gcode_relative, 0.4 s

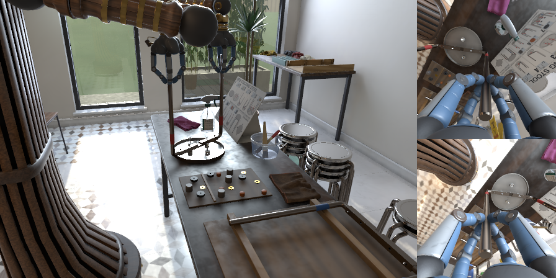R 490 70 390, 2 -3 -100, 99 -10 2, 14, tips 0 -17 177, 16 -1 176, 0 16 176, -17 0 177. L 772 241 390, 1 -2 -100, 10 99 -2, 14, tips 0 14 179, 16 -4 179, 0 -19 179, -17 0 179. Base. Camera 304 -1205 685, 25 88 -40, 96 -27 1

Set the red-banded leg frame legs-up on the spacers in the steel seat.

T1 G91 G1 X-11.1 Y22.9 Z-0.9 A-0.1 B0.4 C-9.0 S0.3
T2 G91 G1 X11.8 Y-22.4 Z-0.1 A0.0 B-0.1 C-8.7 S0.0
T2 M100 (index) -0.1 1.6 -0.1
T2 M100 (ring) -0.8 -1.7 -0.1
